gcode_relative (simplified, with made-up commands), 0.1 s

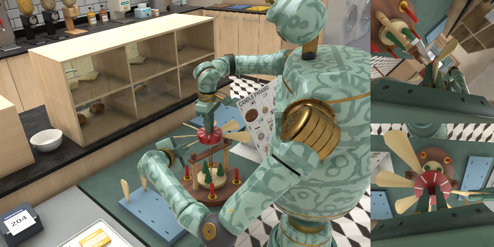R 361 -98 267, -1 0 -100, 22 97 0, 17. L 434 -3 237, -19 -94 -29, 46 -34 82, 2. Base. Camera 129 901 853, 27 -84 -48, -96 -27 -7

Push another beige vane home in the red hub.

T1 G91 G1 X0.0 Y0.0 Z0.0 A0.0 B0.0 C0.0 S0.0
T2 G91 G1 X-2.6 Y-3.4 Z-0.3 A0.0 B0.0 C0.0 S0.2
